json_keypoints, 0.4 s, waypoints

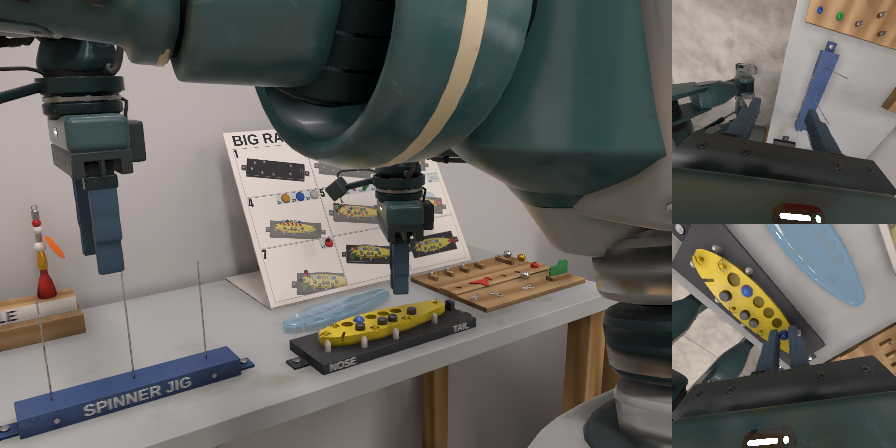R 398 -78 68, 0 0 -100, 88 -48 0, 13. L 323 316 201, 0 0 -100, 100 0 0, 63. Base. Camera -233 405 341, 83 -50 -23, -52 -85 -3
{"right": {"points": [398.2, -78.3, 187.5, 383.4, -69.9, 67.6, 412.8, -85.9, 67.5]}, "left": {"points": [322.6, 315.7, 321.0, 364.2, 316.0, 201.1, 281.2, 315.7, 200.9]}, "base": [0.0, 0.0, 0.000]}

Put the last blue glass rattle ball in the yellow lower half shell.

{"right": {"points": [392.9, -67.9, 179.5, 379.7, -60.4, 59.6, 405.7, -74.7, 59.5]}, "left": {"points": [323.2, 315.7, 321.2, 364.2, 315.9, 201.1, 281.2, 315.2, 201.4]}, "base": [-0.2, 0.2, 0.000]}
